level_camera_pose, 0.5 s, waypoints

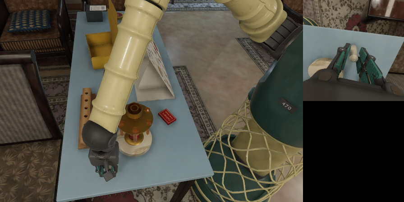R -99 675 266, 0 100 1, -100 0 -1, 28. Base. Camera 747, 6 76 65, 100 -7 0
R475669316500600501400500499028 B500500500

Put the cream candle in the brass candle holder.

R475665316500600501400500499000
